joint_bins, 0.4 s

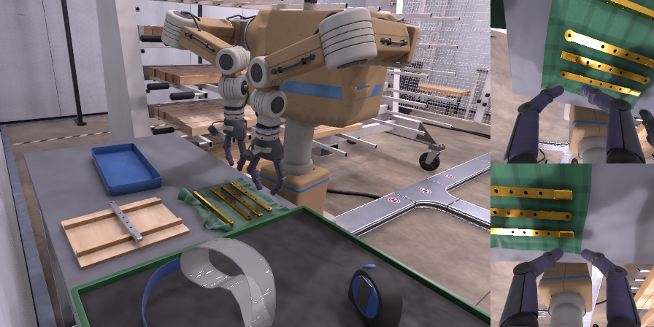R joints 94 -4 -109 109 -68 1 -59, 248 -46 70, -7 1 -100, -16 -99 0, 27, tips 0 -22 146, 0 22 146. L joints 95 11 -113 111 -66 2 -73, 288 120 65, -10 -2 -100, 16 -99 1, 26, tips 0 22 146, 0 -21 147. Torso joints 582. Base. Camera 904 653 459, -66 -66 -37, -72 69 5

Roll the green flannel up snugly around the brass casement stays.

142 153 128 159 124 121 132 56 128 128 128 128 128 128 126 130 141 100 124 133 194 50 128 128 128 128 130 128 129 128 128 128
